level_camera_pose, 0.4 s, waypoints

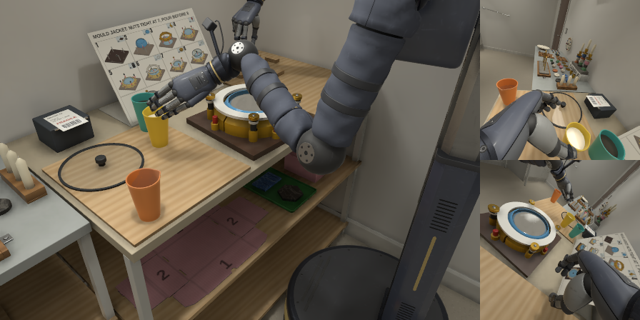R 27 423 1339, 0 100 0, -61 0 -79, 40, tips 14 19 124, 24 74 125, 6 75 125, -10 40 66, -21 39 60. L -187 416 898, -62 62 47, 60 0 80, 87, tips 15 4 124, 21 -98 126, 4 -98 125, -13 -97 122, -28 -98 106. Base. Camera 1396, 0 56 83, 100 1 0
R507606585500600500439500421040t500500500i500500500m500500500r500500500l500500500 L453604474438562547560500580087t500500500i500500500m500500500r500500500l500500500 B500500500

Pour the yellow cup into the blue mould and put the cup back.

R507606585500600500439500421041 L453608479438564545559500580087t500501500i500499499
